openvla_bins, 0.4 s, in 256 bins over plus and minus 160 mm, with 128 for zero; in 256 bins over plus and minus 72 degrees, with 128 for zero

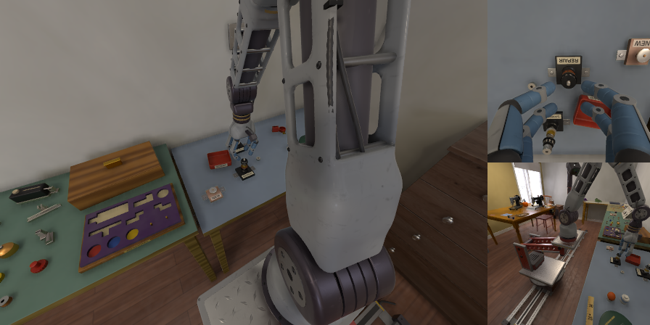R -6 -41 672, 0 71 71, -86 36 -35, 37, tips 18 -27 146, 18 26 147, -18 26 147, -18 -26 147. Base. Head -31 45. Camera 549, 0 -71 -71

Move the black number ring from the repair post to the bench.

127 139 139 128 128 128 59 128 132 128 128 123 128 128 123 128 128 132 128 128 128 128 128 128
